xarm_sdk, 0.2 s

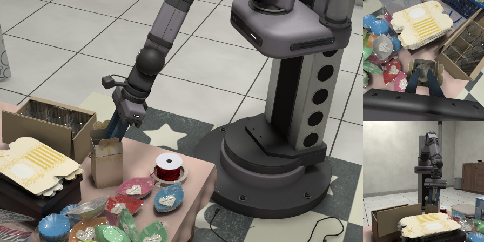R 608 167 105, 41 -4 -91, -9 -100 0, 27. Camera 959 1370 1091, -34 -74 -58, -92 39 5
arm.set_servo_cartesian([607.7, 167.1, 104.7, 179.7, -24.2, -5.3])
arm.set_gripper_position(177)

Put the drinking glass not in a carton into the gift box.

arm.set_servo_cartesian([608.3, 167.2, 103.5, 179.8, -24.3, -5.3])
arm.set_gripper_position(223)
